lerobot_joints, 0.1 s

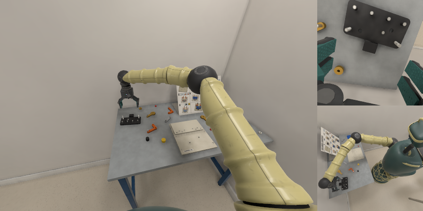R joints 109 -3 69 67 117 79 -124, 803 252 108, 0 1 -100, -14 99 1, 112. Torso joints 560. Base. Camera 139 3 577, 82 3 -57, 4 -100 0
{"j1.pos": 109.2, "j2.pos": -3.1, "j3.pos": 69.2, "j4.pos": 66.6, "j5.pos": 117.0, "j6.pos": 78.6, "j7.pos": -124.5, "grip.pos": 100, "t1.pos": 560.4, "forward.pos": 0.0, "left.pos": 0.0, "turn_left.pos": 0.0}

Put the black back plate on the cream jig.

{"j1.pos": 108.6, "j2.pos": -3.4, "j3.pos": 68.7, "j4.pos": 66.5, "j5.pos": 116.5, "j6.pos": 78.4, "j7.pos": -124.4, "grip.pos": 64, "t1.pos": 560.3, "forward.pos": 0.1, "left.pos": 0.0, "turn_left.pos": 0.0}
